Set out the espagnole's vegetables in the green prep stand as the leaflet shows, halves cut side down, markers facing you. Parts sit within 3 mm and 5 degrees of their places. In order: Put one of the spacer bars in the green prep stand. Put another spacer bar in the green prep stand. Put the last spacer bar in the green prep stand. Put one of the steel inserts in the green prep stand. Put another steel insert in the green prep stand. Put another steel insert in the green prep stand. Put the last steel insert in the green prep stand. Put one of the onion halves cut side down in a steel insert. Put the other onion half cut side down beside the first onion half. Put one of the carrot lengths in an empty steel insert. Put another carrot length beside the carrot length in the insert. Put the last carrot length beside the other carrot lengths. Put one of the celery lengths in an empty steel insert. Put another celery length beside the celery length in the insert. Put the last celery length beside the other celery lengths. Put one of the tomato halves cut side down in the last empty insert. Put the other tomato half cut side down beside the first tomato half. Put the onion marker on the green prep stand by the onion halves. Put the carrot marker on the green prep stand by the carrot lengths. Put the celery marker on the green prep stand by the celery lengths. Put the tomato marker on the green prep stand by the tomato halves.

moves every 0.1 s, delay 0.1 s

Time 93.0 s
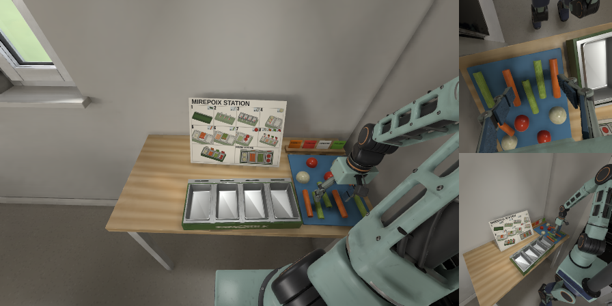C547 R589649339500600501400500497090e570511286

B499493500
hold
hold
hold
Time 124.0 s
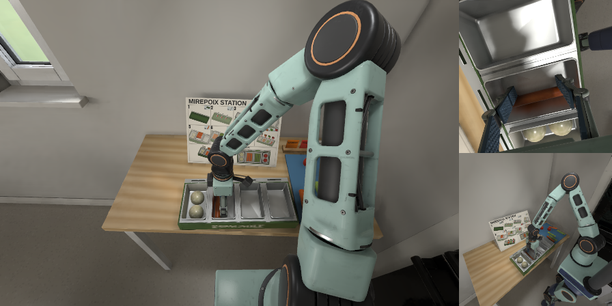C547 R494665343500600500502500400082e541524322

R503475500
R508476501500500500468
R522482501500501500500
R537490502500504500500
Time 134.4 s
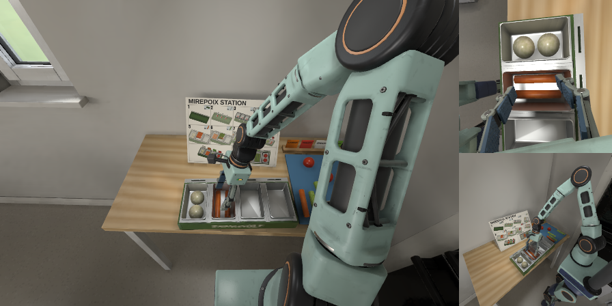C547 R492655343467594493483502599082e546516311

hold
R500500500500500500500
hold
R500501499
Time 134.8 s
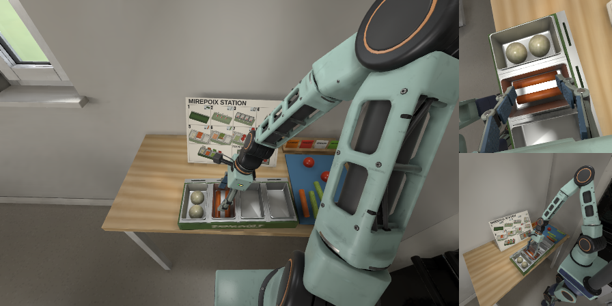C547 R493655343463593499499500600082e549515309

R500506500
R499511501
R499515501
R500517500
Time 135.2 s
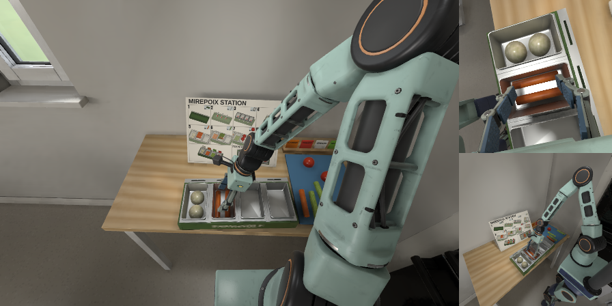C547 R492658343463593499498500600082e549517312

R500515500
R501511500
R502506500
R504502500
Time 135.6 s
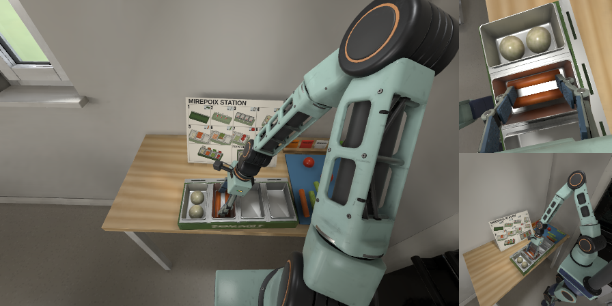C547 R493664343463593499498500600082e550522317

R506500500
R506499500
R505499500
R503500500
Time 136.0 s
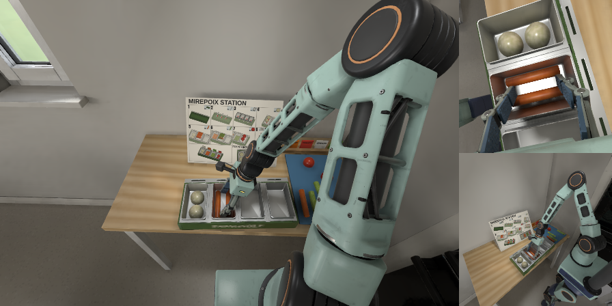C547 R495664343463593499498500600082e551522317

hold
hold
hold
R499497500
R498492500
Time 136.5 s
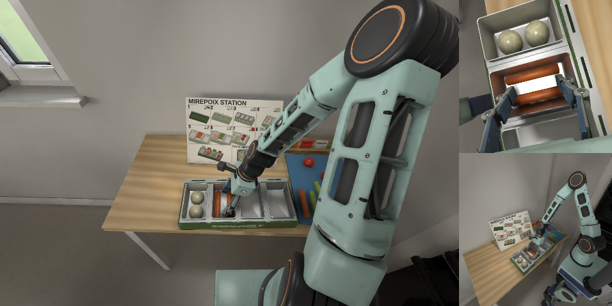C547 R495664343463593499498500600082e552522317

R499485500
R501480500
R505476499500499500500e505485478
R511474499500497500467e507485475
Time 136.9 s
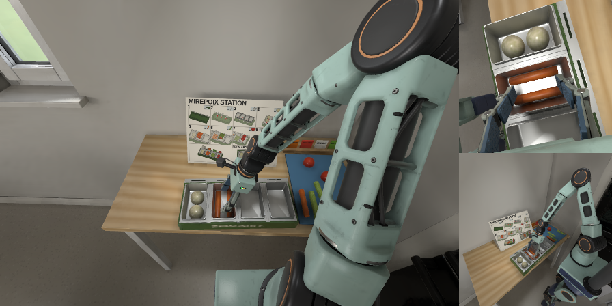C547 R495658343463593499498500600082e551517312

R524480498500491498500
R535487496500484496500
R541493496500478495500
R541497497501476495500
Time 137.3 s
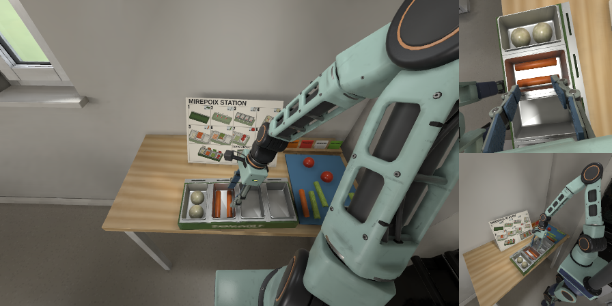C547 R505649342467594495484500599058e554512302

R541500496502474494500
R541501496503474494500
R541502496503474494500e508500495
R541502496504475494500e507499493
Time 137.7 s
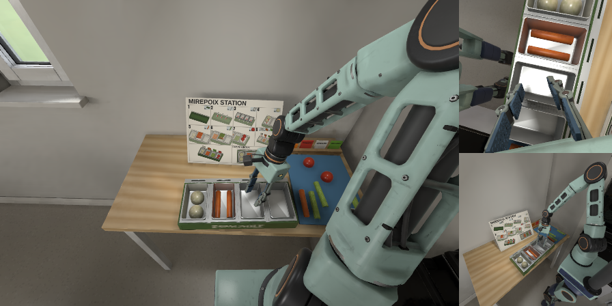C547 R523649340478597488449499586049e557511299

R541502497505474494500e506498491
R540501496505474495500
R541501496505474495500
R541501497505475496500
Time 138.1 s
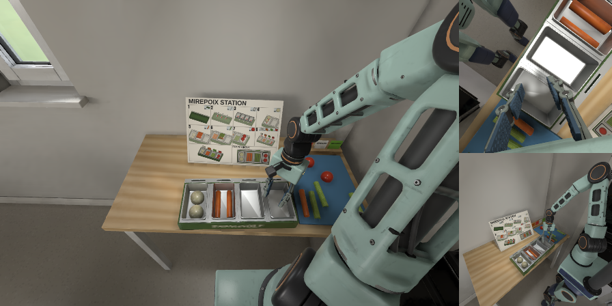C547 R541649338490599488420499560049e560510295

R540501497506475497500
R540502497506475497500
R539503496506478498500
R537505497505482498500
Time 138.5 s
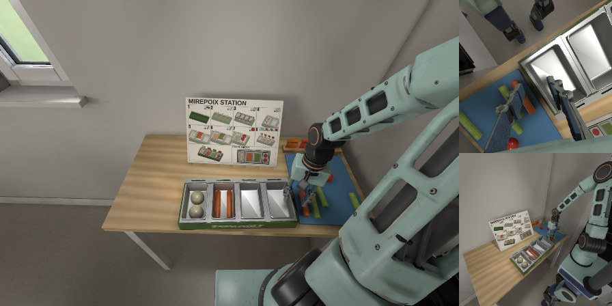C547 R560650337498600495403499525049e564509289

R529508498503488499500
R517510499501495499500
R507507500
hold
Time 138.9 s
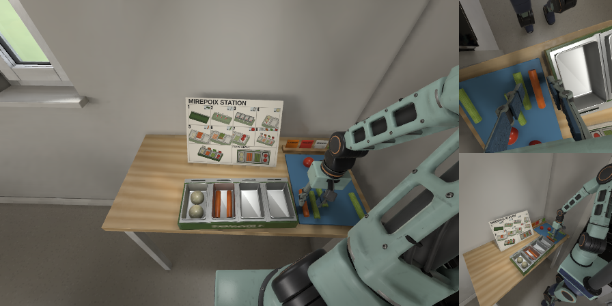C547 R572653336500600500400500506049e570511286

R500500500
hold
R500502500500500500487
R500510500e508506505
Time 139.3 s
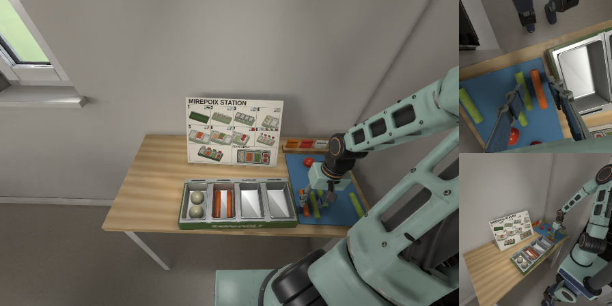C547 R573654336500600500400500506049e570512287

R500519500e512510512
R500523500e510512518
R500524500e507512520
R500520499
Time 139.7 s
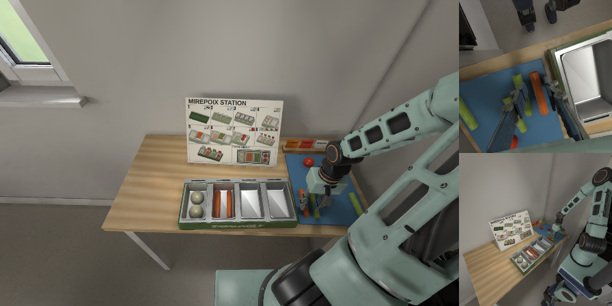C547 R573661336500600500400500506036e574516292

R500515499
R500507500
hold
hold
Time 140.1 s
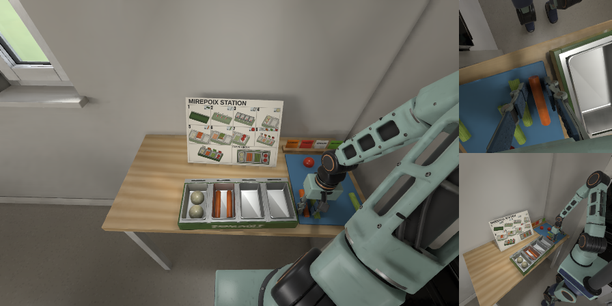C547 R573668336500600500400500506036e576519298

R500500500500500500478
hold
hold
hold
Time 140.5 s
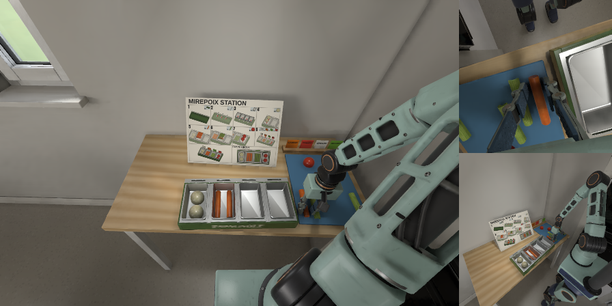C547 R573668336500600500400500506027e576519298

hold
hold
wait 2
R499490500
R498478500
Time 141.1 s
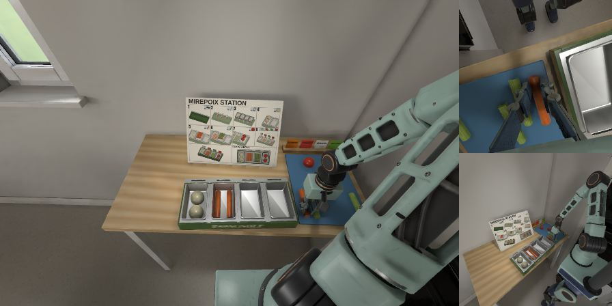C547 R573668336500600500400500506020e576519298

R491467500
R482460500499500501500
R468463500497499501500
R455470500496498501500
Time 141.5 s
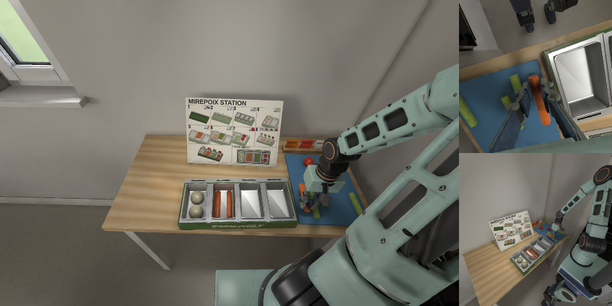C547 R569654336500600500400500506020e569511288

R447482500496498500500
R443490499496498501500e482496508
R441496500496498501500e487501514
R441499500496498501500e488504519
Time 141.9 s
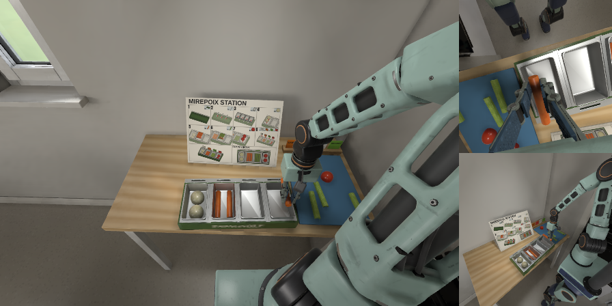C547 R543645336501600493400501503020e556507289

R442500500496498501500e488505522
R442500500497498501500e488506524
R441501499497498501500
R443501499496499501500
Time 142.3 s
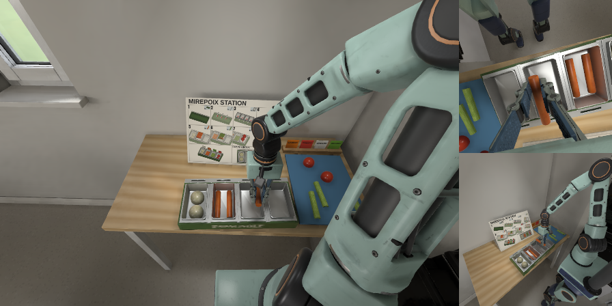C547 R521645335501599489400501500020e551508296

R447503500497499501500
R455507500
R471510500
R487511500500500501500
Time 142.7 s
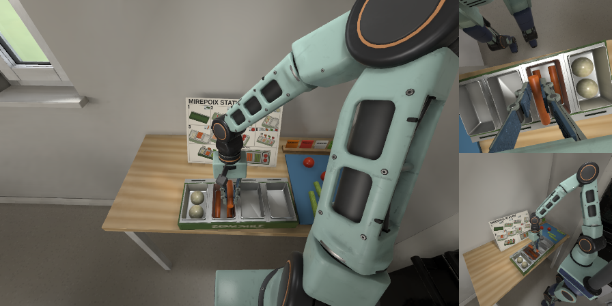C547 R498646335501599484400501498020e543513308

R496507500
R499502500
hold
hold
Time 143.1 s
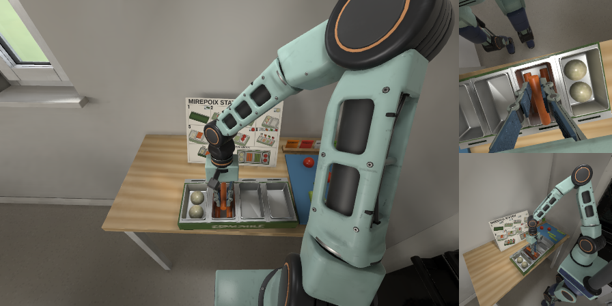C547 R494649335501599484400500498020e541515311

R499504499
R499510498
R499517499
R500521500
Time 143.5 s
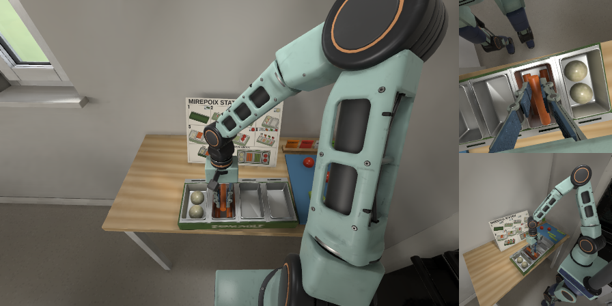C547 R494652335501599484400500498020e540516313

R500521500e499512515
R500517500e499511513
R500511500e498506507
R500506500e498503503
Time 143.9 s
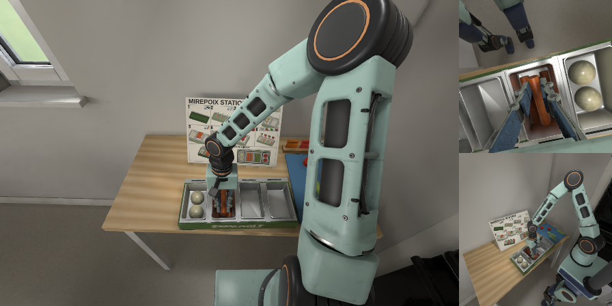C547 R493661335501599484400500498020e538522320

Re499501501
R500500500
hold
hold
R500500499
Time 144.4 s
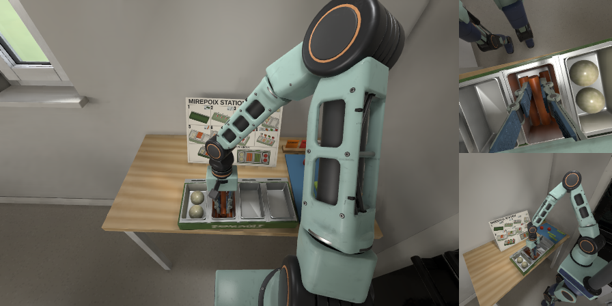C547 R493662335501599484400500498020e538522320

R500500499500500500510
R500500500500500500504
R500498500
R500490500
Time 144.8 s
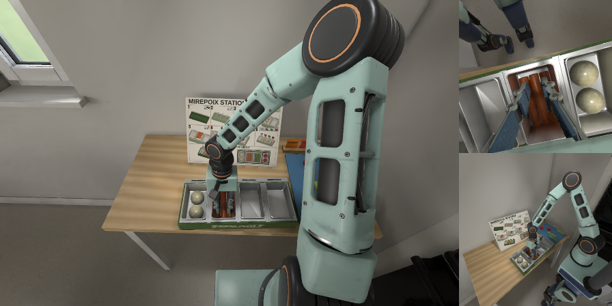C547 R493662334501599484400500498024e538522320

R501481500
R505478500
R511480500500500500526
R526486502
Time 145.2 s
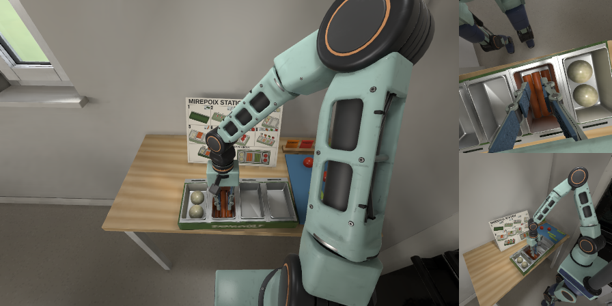C547 R495654335501599485400500498024e540518315

R542492503
R554496503501500501500
R558499503502500501500
R559500503502500500500e525495479
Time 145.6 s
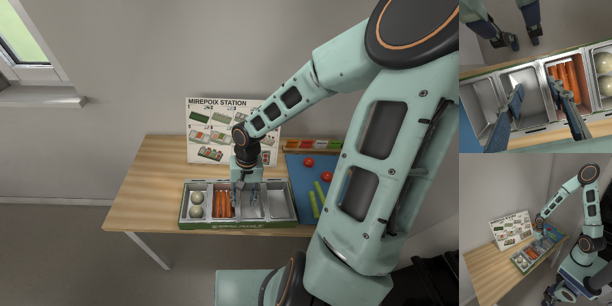C547 R518651336499599486400499499050e552512303

R558500504502500499500e524497481
R560500504502500499500e522497481
R560500504503500499500e520498482
R560500504503500499500e520500483
